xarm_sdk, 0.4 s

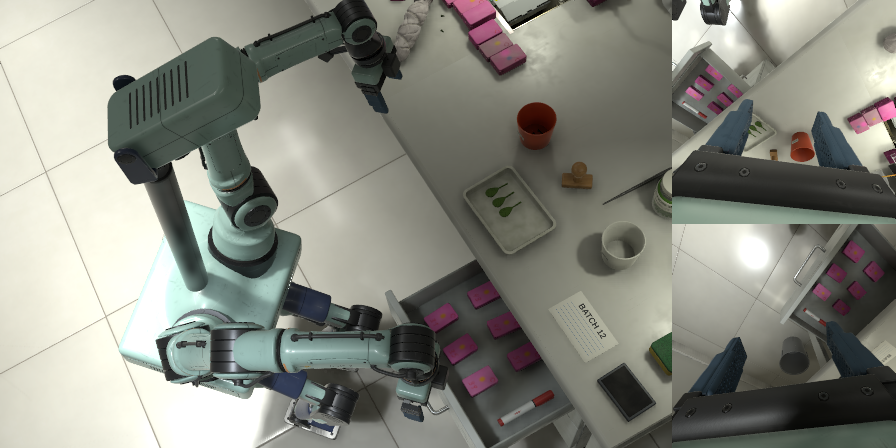R 399 -144 466, 0 0 -100, 0 100 0, 94. L 177 408 486, 16 2 -99, 8 100 3, 70. Camera 601 -485 1961, -26 36 -90, 94 30 -16
right.set_servo_cartesian([398.9, -144.2, 465.8, 179.9, 0.1, -180.0])
right.set_gripper_position(850)
left.set_servo_cartesian([177.0, 408.2, 485.5, 178.0, 8.8, 175.4])
left.set_gripper_position(633)

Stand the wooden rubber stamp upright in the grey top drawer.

right.set_servo_cartesian([371.9, -231.4, 465.9, 180.0, 0.0, -180.0])
left.set_servo_cartesian([296.6, 407.3, 454.5, 175.1, 18.7, 170.1])
